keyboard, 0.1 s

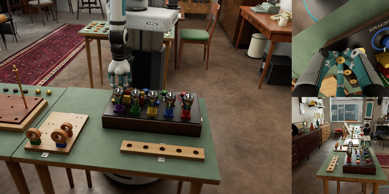R -109 542 956, 0 100 0, 5 0 -100, 19, tips 0 -17 145, 17 -6 145, 10 14 145, -10 14 145, -17 -5 145. Base. Camera 633, 2 53 85, 100 -3 0

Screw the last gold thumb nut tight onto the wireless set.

> e11 x15
